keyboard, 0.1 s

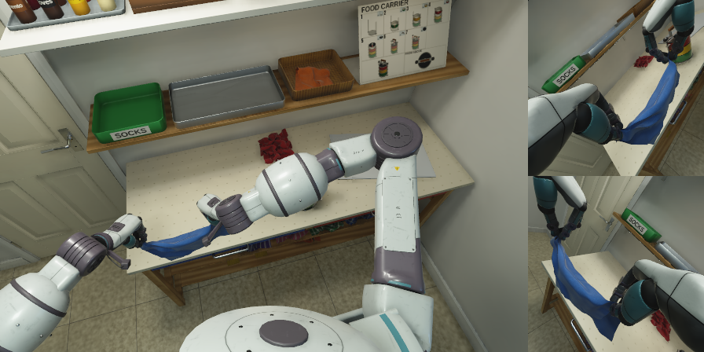R -188 923 475, -2 100 8, -65 -7 76, 0, tips 23 51 151, 30 70 154, 6 71 154. L -429 923 406, -3 100 8, -17 7 -98, 0, tips 21 -49 155, 30 -66 156, 5 -62 155. Base. Camera 2036, -2 81 58, 100 2 0

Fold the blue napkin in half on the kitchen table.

-
